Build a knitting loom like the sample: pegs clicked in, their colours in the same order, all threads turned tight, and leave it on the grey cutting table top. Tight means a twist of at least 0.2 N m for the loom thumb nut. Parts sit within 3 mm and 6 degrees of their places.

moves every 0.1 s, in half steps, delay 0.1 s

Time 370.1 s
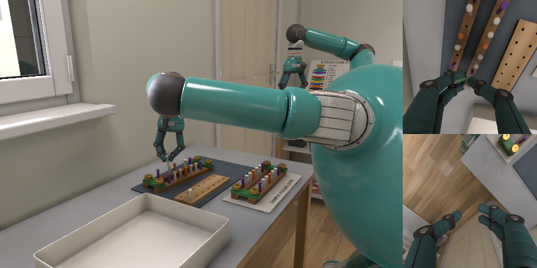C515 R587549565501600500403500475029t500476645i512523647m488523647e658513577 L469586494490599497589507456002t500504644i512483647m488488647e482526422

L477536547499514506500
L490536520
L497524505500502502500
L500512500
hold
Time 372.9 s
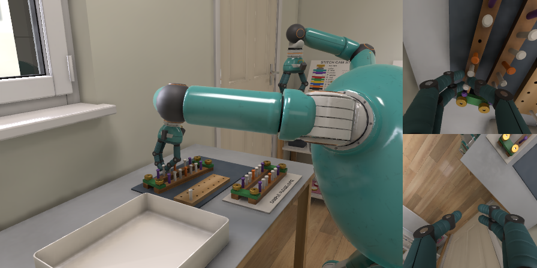C515 R587549565500600500403500475029t500476645i512523647m488523647e658513577 L466599501483598494586511450002t500504643i512483647m488487647e483533431

hold
hold
hold
Lt500506501i500496500m500497500
L500506500t500504500
Lt500504499m500497499
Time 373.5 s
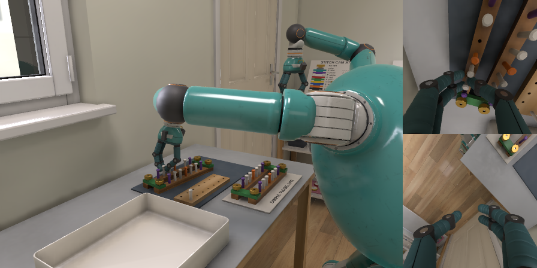C515 R587549565500600500403500475029t500476645i512523647m488523647e658513577 L466599501483598494586511450005t500506643i512481647m488486647e483533431

Lt500505499m500497499
Lt500507502m500495500
Lt500510503
hold
Lt500505501m500498500
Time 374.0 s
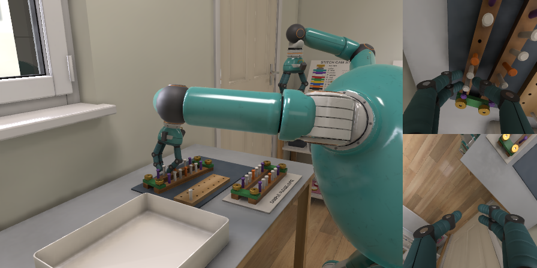C515 R587549565500600500403500475029t500476645i512523647m488523647e658513577 L466600501484598494586511450019t500516645i512479647m488481647e483533431

hold
hold
hold
L500486498503500493500t500501500i500502500m500502500
L498470498505500485500
L494460501508500478500t500501500
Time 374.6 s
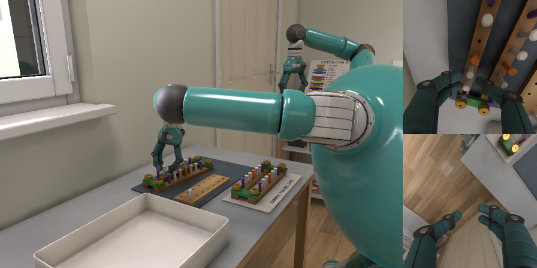C515 R587549565500600500403500475029t500476645i512523647m488523647e658513577 L466598500487599495586509450023t500519645i512479647m488480647e483532430

L488460502510500478500
L475476505505500487500
L465494509
L473506509500500498500
L487510505
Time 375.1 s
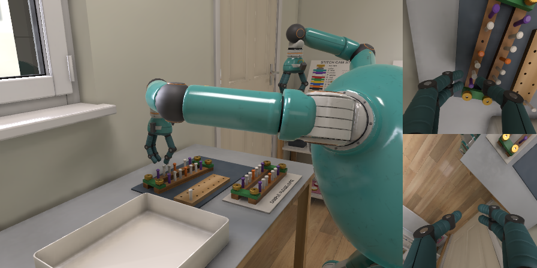C515 R587549565500600500403500475029t500476645i512523647m488523647e658513577 L461591502500600500587500450022t500520645i512481647m488481647e484532432

L496512501
L498508498
L499510496
L501512496
L502514498
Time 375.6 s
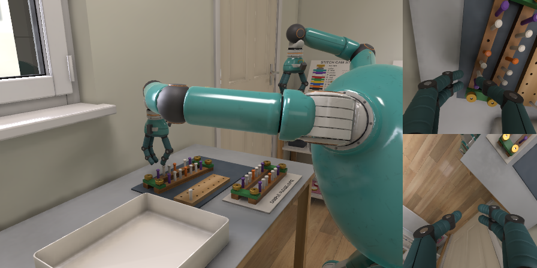C515 R588549565500600500403500475029t500476645i512523647m488523647e658513577 L460593502500600500587500450021t500519645i512481647m488481647e484533432

L502516498t500502501
L502518498t500503502
L499518496t500504502
L499518496
L500512498t500504502
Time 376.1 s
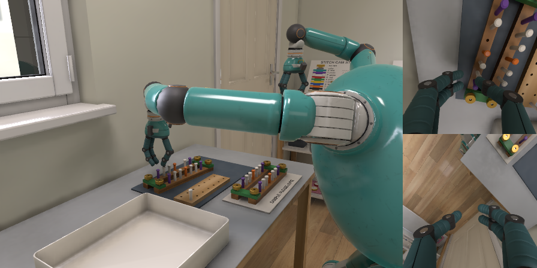C515 R588549565500600500403500475029t500476645i512523647m488523647e658513577 L460594502501600500587499450020t500518645i512481647m488481647e483534431

Lt500505502
hold
Lt500505502
Lt500505502
L502508498t500503501i500501500
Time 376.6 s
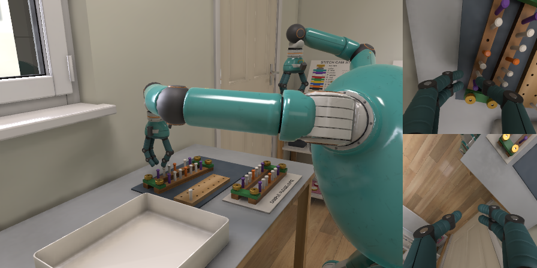C515 R588549565500600500403500475029t500476645i512523647m488523647e658513577 L460594502501600500587499450021t500519645i512481647m488481647e483534431

L504494491t500497499i500504499m500503499
L511480482t500494498i500506498m500505498
L530478457t500491497i500507498m500507498
L550488433t500502501i500499501m500499501e487480415
L557498419e491480404
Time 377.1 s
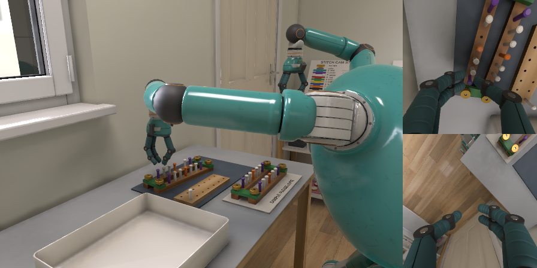C515 R587549565500600500403500475029t500476645i512523647m488523647e658513577 L465591495500600500587500450010t500513643i512487645m488486645e481530420

L558500415t500505502i500496501
L560500414
L561500416
L559500417
L558502421
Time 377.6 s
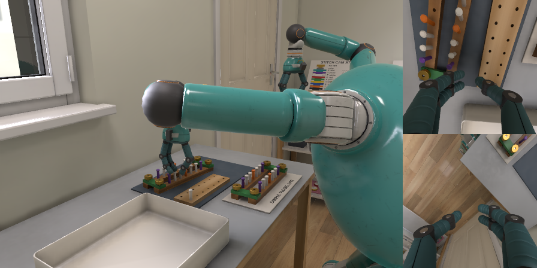C515 R587549565500600500403500475029t500476645i512523647m488523647e658513576 L481591472499600500587501450019t500518645i512483646m488483647e482527395

L546506436
L533508452500500498500
L517512474
L505512493
L500508500
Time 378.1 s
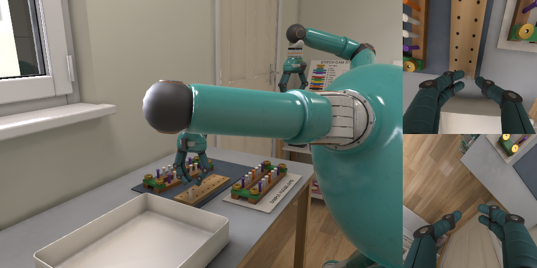C515 R587549565500600500403500475029t500476645i512523647m488523647e658513576 L491593459500600500587500450019t500518645i512482646m488483647e485526385

L500504500
hold
hold
hold
L500520500e500498500
L500536500e496510503
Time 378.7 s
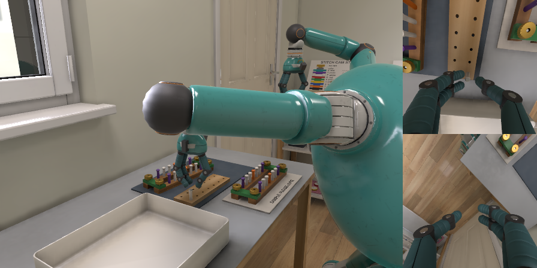C515 R587549565500600500403500475029t500476645i512523647m488523647e658513576 L491594459500600500587500450019t500518645i512482646m488483647e485526385

L498530500e498510502
L498520500e498506500
L500512500
hold
hold
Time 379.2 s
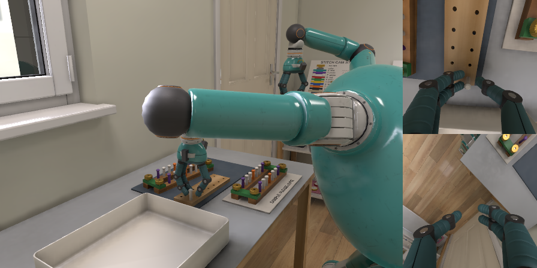C515 R587549565500600500403500475029t500476645i512523647m488523647e658513577 L490601459500600500587500450019t500518645i512482646m488483647e484528386

hold
hold
L500500498
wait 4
L500500498
hold
hold
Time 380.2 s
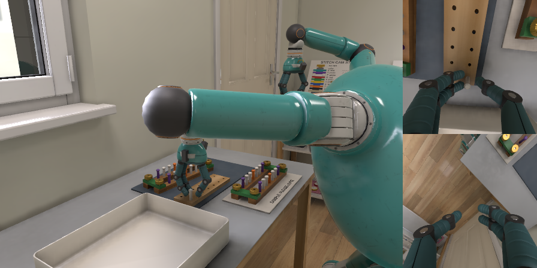C515 R587549565500600500403500475029t500476645i512523647m488523647e658513577 L490601458500600500587500450019t500518645i512482646m488483647e484528385

hold
Lt500494500m500505499
hold
Lt500494499m500505499
Lt500493499m500505499
Lt500493498m500505499
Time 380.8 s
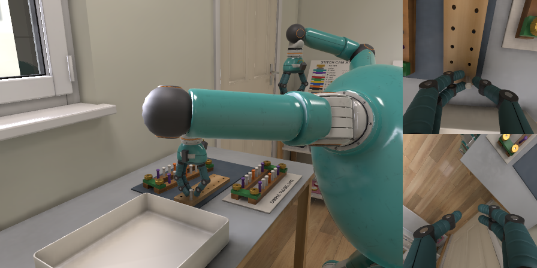C515 R587549565500600500403500475029t500476645i512523647m488523647e658513577 L490601458500600500587500450009t500511645i512482646m488488646e484528385

Lt500494499m500505499
Lt500494498
Lt500493498m500505499
hold
Lt500494499
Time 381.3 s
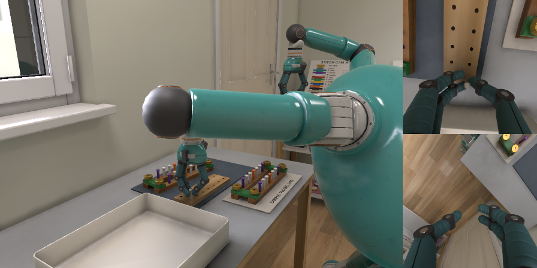C515 R587549565500600500403500475029t500476645i512523647m488523647e658513577 L490601458500600500587500450003t500506644i512482646m488488647e484528385

Lm500507498
Lt500496499
L498500500
L498490500
L500474498
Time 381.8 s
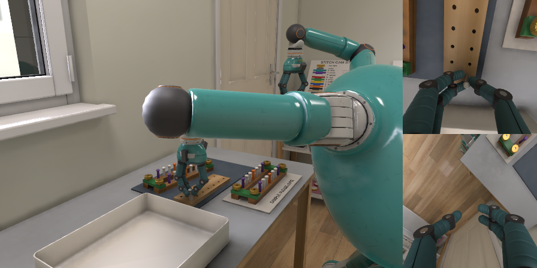C515 R587549565500600500403500475029t500476645i512523647m488523647e658513577 L490600458500600500587500450003t500505645i512482646m488488647e484528385

L500454498
L499440504
L492444532500500502500
L486458564499500504500
L483478587497500507500
